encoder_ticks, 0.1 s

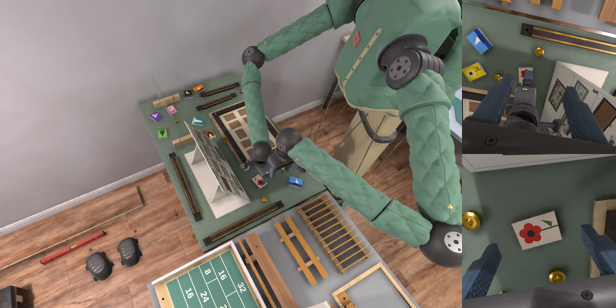R joints 62 0 -102 88 61 -79 -118, 556 283 83, 1 -1 -100, 52 -85 1, 92. L joints 21 77 -33 135 73 -90 -17, 504 412 333, 0 0 -100, 92 39 0, 58. Torso joints 944. Base. Camera 731 945 1267, -3 -56 -83, -100 5 1
2752,2052,892,3051,2739,1151,711,92,2281,2930,1678,3580,2882,1022,1859,58,944,0,0,2048

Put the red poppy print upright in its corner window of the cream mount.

2747,2045,883,3040,2743,1160,671,92,2282,2928,1677,3580,2881,1020,1861,58,945,0,0,2048
